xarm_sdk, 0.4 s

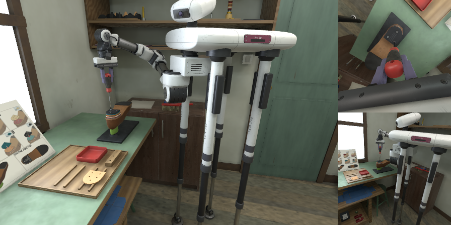R 561 -189 326, 0 -2 -100, 92 39 -1, 31. Base. Camera 567 874 521, -30 -89 -35, -95 31 2
arm.set_servo_cartesian([561.3, -188.6, 325.9, -179.3, 0.9, 112.7])
arm.set_gripper_position(242)
base.move(0.0, 0.0, 0.0)

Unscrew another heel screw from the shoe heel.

arm.set_servo_cartesian([564.1, -185.7, 326.0, -179.4, 0.4, 168.7])
arm.set_gripper_position(168)
base.move(-0.1, 0.0, 0.0)
